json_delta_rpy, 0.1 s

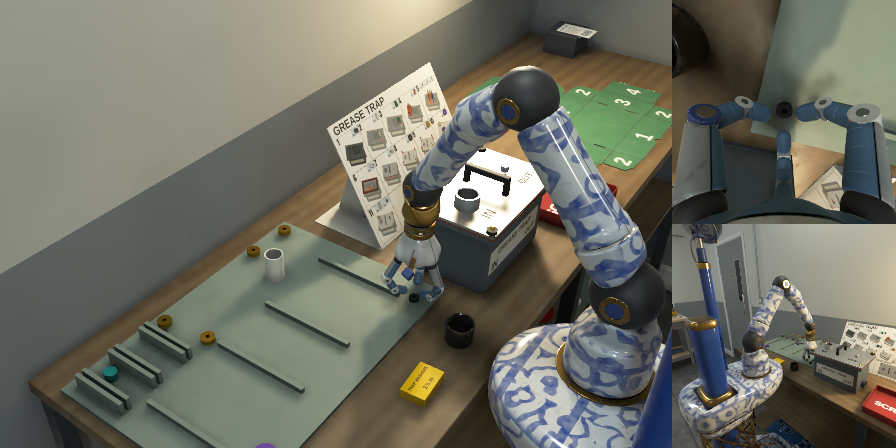R 464 -51 36, 1 1 -100, 99 -17 1, 31, tips 0 -24 132, 20 12 132, -21 12 132. Base. Camera -132 975 1057, 50 -64 -59, -79 -61 -1

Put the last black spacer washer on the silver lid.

{"arm": {"position": {"x": 0.1, "y": -1.1, "z": -1.9}}}
